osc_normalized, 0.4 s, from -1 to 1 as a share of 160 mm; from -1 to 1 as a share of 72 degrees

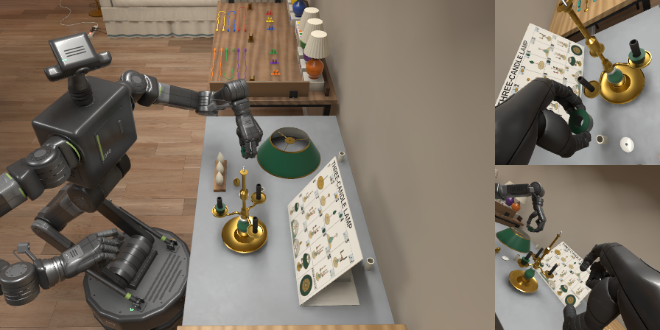R 329 -371 343, 35 54 -77, 42 65 64, 37, tips 15 11 113, 15 83 114, 6 44 74, -10 40 66, -21 39 59. L 483 199 254, -1 1 -100, -73 69 1, 28, tips 15 -25 124, 24 -68 125, 6 -68 125, -10 -43 56, -22 -42 51. Base. Camera 843 -809 1197, -24 69 -69, 94 33 0

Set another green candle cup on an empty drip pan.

[0.002, -0.002, -0.001, 0.000, 0.000, 0.000, 0.23, 0.000, 0.000, 0.000, 0.000, 0.000, 0.000, 0.000, 0.000, 0.000, 0.000, 0.000, 0.000, 0.000, 0.000, 0.000, 0.425, -0.408, -0.022, 0.000, 0.000, 0.000, 0.72, 0.000, 0.000, 0.000, 0.000, 0.000, 0.000, 0.000, 0.000, 0.000, 0.000, 0.000, 0.000, 0.000, 0.000, 0.000, 0.000, 0.000, 0.000]
